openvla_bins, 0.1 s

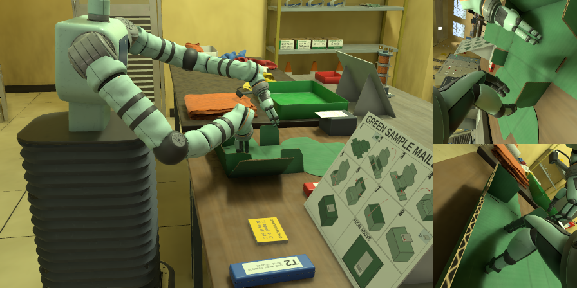R 86 48 1439, 1 93 37, 23 -36 90, 78, tips 13 -7 104, 18 83 106, 4 85 105. L 210 -82 1552, 42 82 38, -17 -34 92, 26, tips 13 -21 104, 18 -59 105, 4 -60 105. Base. Camera 564, 0 -94 -35

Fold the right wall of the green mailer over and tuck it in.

128 128 128 128 128 128 251 128 128 128 128 128 128 128 128 128 128 136 131 128 128 128 50 128 128 128 128 128 128 128 128 128 128 128 128
